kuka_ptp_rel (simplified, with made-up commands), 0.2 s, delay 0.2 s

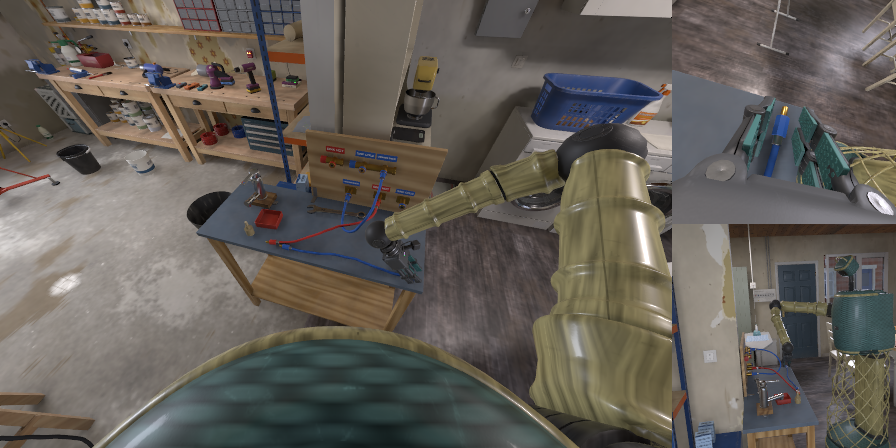R joints 102 35 43 120 -96 -90 10, 528 -277 901, -17 -62 -76, -96 27 -1, 35. Torso joints 777. Head 0 49. Camera 129 -1 1623, 66 0 -75, 0 -100 0

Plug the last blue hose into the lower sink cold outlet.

PTP_REL {A1 -0.16, A2 -0.19, A3 -0.06, A4 -0.16, A5 -0.01, A6 0.08, A7 0.03}
GRIP(27.5)
